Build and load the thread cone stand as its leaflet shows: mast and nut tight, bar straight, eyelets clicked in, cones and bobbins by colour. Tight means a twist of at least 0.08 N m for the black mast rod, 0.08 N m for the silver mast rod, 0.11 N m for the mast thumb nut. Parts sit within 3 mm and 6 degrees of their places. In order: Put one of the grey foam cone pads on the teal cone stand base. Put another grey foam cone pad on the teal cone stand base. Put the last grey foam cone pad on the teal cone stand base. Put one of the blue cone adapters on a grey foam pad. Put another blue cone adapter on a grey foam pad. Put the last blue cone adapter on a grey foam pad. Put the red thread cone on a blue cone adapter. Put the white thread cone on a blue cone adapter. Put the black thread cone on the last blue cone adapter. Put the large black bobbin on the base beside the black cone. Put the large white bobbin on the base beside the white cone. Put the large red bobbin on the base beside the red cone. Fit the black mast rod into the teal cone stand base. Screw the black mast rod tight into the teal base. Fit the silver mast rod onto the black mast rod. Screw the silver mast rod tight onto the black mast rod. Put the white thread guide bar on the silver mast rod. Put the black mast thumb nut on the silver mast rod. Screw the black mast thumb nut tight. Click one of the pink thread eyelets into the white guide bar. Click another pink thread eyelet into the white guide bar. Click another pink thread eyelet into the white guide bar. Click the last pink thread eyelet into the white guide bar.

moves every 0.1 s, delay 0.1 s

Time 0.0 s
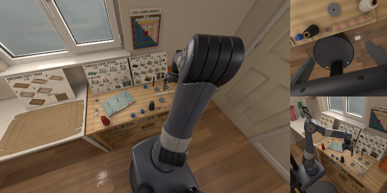C551 R547630370500600499595501531110e533532297

hold
B505500500
B517500500
B530500500
B535500500
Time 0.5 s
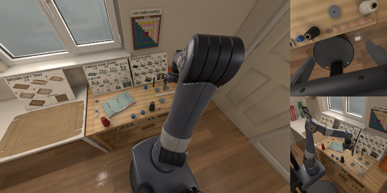C551 R547627375500600499595501530110e532529302

B527500500
hold
R501498496
hold
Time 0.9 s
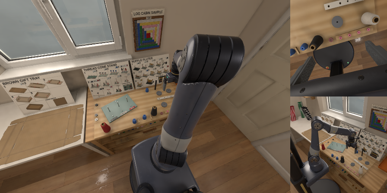C551 R546624371500600499595501531110e532525297

hold
hold
hold
hold
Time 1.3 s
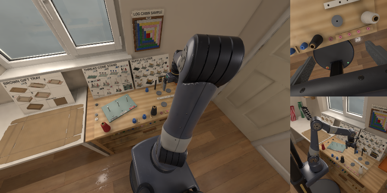C552 R544628370500600499595501530110e529530296

R503507508500500500497
R506515519
R509526532500500500493
R511533540501500500487
R512536544
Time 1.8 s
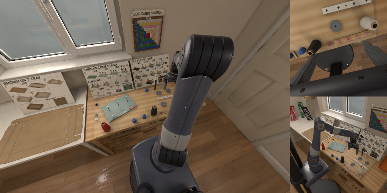C552 R546635378500600499595501530100e531534306

R513536546501500500493
R514537547
R514538547501500500494
R513538546
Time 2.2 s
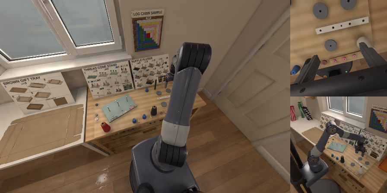C552 R553653400499600499595501530083e538552332

R512539544501500499495
R511541538
R509544531
R507546522
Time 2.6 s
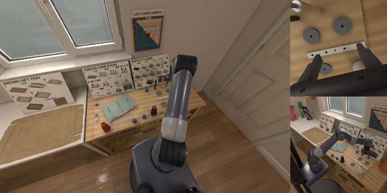C552 R558671418500600499595500530076e542573348

R505544515
R503537508
R501527503
R500513500
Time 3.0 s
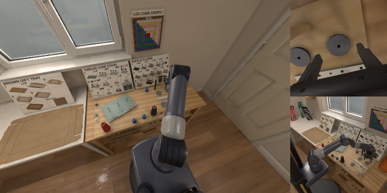C551 R560684426500600499595500531076e545580356

hold
hold
hold
hold
hold
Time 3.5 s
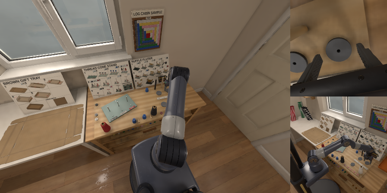C552 R559691424500600500595500530076e543587354

R500498498
hold
hold
hold
R500504500
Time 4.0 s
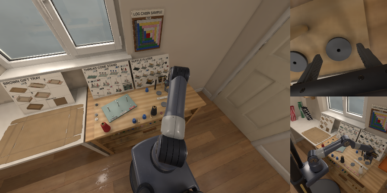C552 R559691423500600500595500530076e543586354

R500509500
R500510499
R500507499
hold
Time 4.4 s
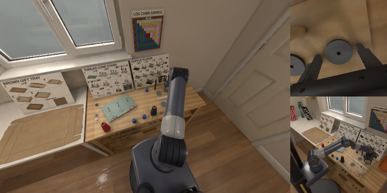C551 R560690426500600500595500531076e545584357

hold
hold
R500499499501500500473
hold
hold
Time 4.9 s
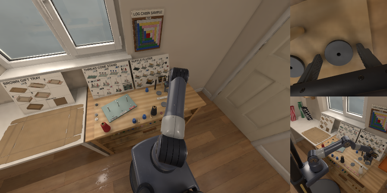C552 R559695423500600500595500530066e544589355

hold
hold
hold
hold
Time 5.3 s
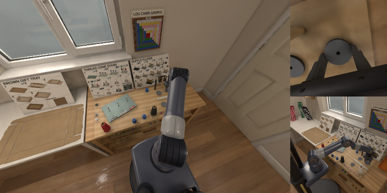C552 R559695423500600500595500530051e544589355

hold
R500488499
R499474499
R496458498
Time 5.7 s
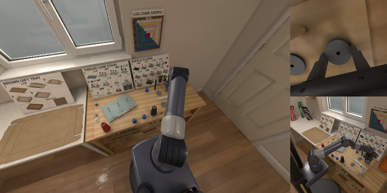C551 R560688426500600500595500531050e545583357

R489451495
R471460488
R454476482
R445488479
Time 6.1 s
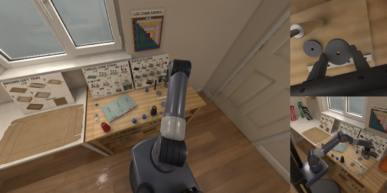C552 R550675420500600501595500530049e539574349

R443492478499500501500
R442494478
R442495478
R442494478
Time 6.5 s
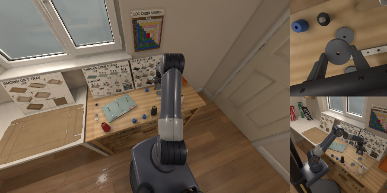C552 R522672410500600500595500530049e523561342

R443494478
R442494478
R442494478
R443494478
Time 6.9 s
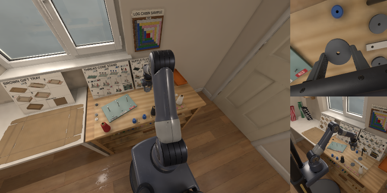C552 R500670402500600500595500530049e514557338

R443494478500500501500
R444494478
R444494478
R445494479
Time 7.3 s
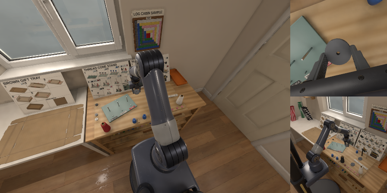C552 R472667392500600500595500530049e498554331

R448496480
R463502485
R478507491
R492506496
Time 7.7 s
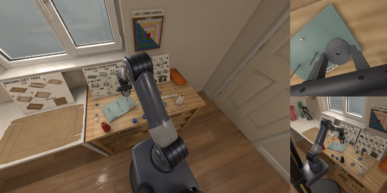C552 R455668386500600500595500530049e490556329

hold
hold
R501499500
hold
R502501500
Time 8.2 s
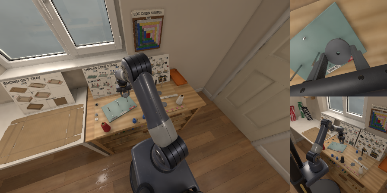C552 R454668385500600500595500530049e489556329

R503505500
R503507499
R503507499
R503506500
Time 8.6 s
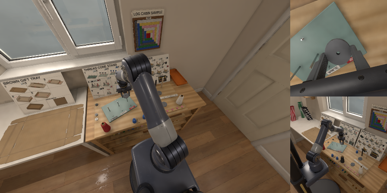C552 R455671385500600500595500530049e489557329

R502506500
R501505500
R501505499
R501508499
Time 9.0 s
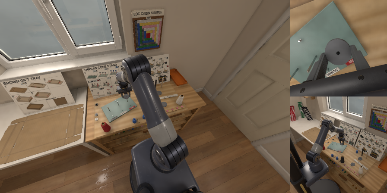C552 R455674385500600500595500530049e488559331

R501514499
R501520500
R501524500
R501527499
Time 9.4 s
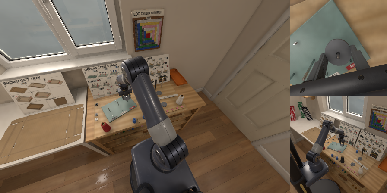C552 R456683385500600500595500530049e487563334

R500525499
R500520499
R501513499
R501506500
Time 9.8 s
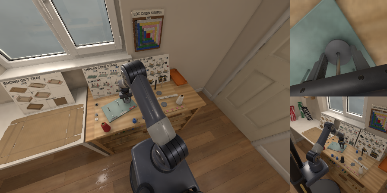C551 R457687387500600500595500531049e486565339

hold
hold
R501499499
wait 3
R501499500500500500521
hold
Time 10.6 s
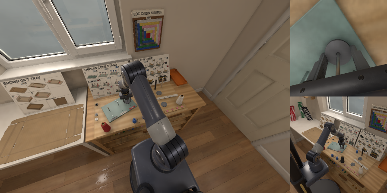C552 R455692385500600500595500530050e485569337

hold
hold
hold
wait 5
R501489499
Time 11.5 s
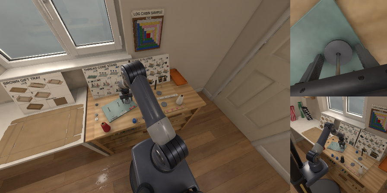C552 R456692385500600500595500530070e485569337

R502477499
R502462500
R505452501
R519454506500499500500
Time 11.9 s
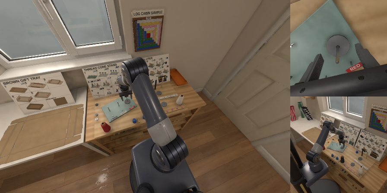C551 R457673388500600500595500531070e490556334

R534463512500498500500
R546480516499497500500
R552493519500496500500
R556499520500497500500
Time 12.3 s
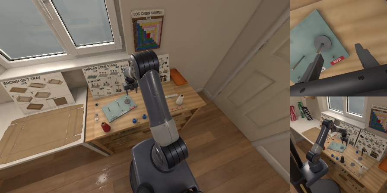C552 R474667393499600500594501534070e500554332

R555500520500497500503
R555500520500496500500
R555500520500496499500
R555500520501497499500
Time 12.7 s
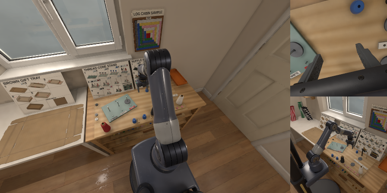C552 R495667400499600499592501538073e509555335

R554500520501497499500
R554503520500497500500
R551508518500497500500
R544518516500497499500
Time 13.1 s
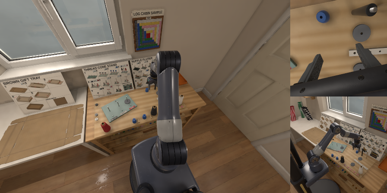C552 R521669410499600500590501543073e523560342

R537528513500497499500
R525537509
R515539506
R507534503
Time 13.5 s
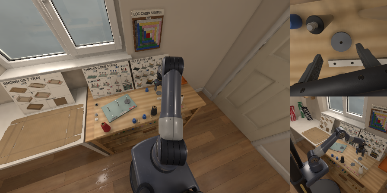C552 R532682414499600499589501546073e529569347

R503524500501500500500
R501513499
R500503499
hold
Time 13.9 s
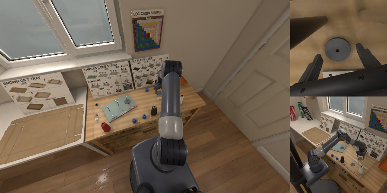C551 R535687418499600500588501547073e531572354

hold
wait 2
R499499499
hold
hold
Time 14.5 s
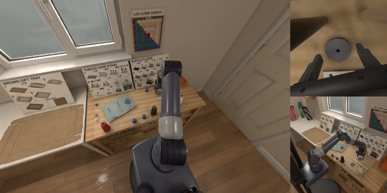C552 R534691415499600500589501546073e530576351

hold
R500504499
R500509499501499499500
R500510499
R500507499
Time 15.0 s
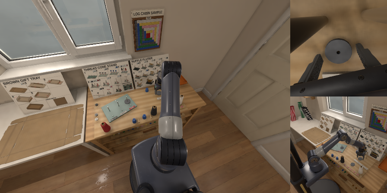C552 R534694415500600500588500547073e530577352

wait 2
R500499499
hold
R500500499500500500476
hold
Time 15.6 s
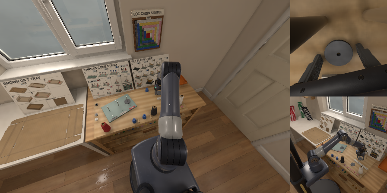C552 R533695415500600500588500547073e530578353

R500499499
hold
hold
hold
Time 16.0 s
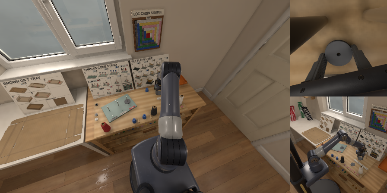C552 R533695415500600500588500547052e530578353

hold
hold
R500488499
R500474499
R498458498
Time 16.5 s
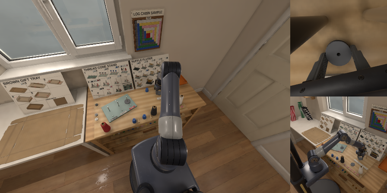C551 R534688417500600500588500548050e531570354

R493449496
R481449490
R468456485
R456471480
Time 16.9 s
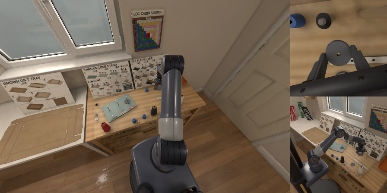C552 R529674413500600501589500546050e527564344

R450485476
R446495475
R445499475
R444501475
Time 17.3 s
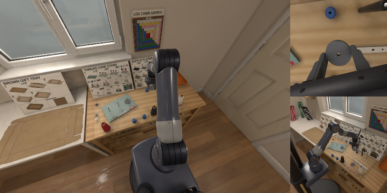C552 R505666402501600501589499547050e513554335

R445501475
R445501474499500501500
R446501474
R445500475
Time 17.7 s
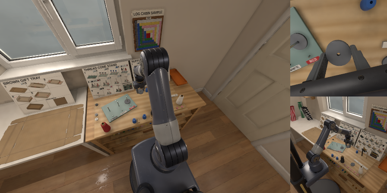C552 R484666393501600500589499546050e504552331

R446500475
R445501475
R445501475
R446501475
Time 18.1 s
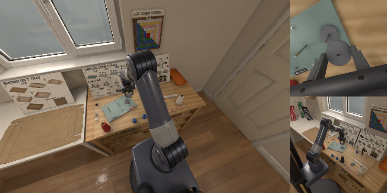C552 R460667382501600500589499546050e492553326

R451501477
R465506483
R481510490
R492507496
